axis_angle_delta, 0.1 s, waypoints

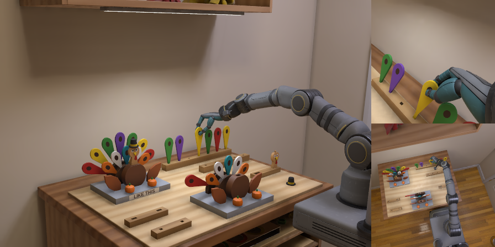R 742 43 1016, 20 40 -89, 94 17 29, 0, tips 16 38 103, 19 53 108, 3 47 106. Base. Camera -522 1209 1464, 74 -63 -23, -65 -76 2

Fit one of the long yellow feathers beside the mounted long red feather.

position: -4.3 2.6 7.7; rotation: -0.22 -0.80 0.56 0.1; thumb: 0.0 1.7 -0.9; index: -0.1 -0.8 -0.2; middle: 0.1 -0.8 -0.4
base: 0.1 0.0 0.0
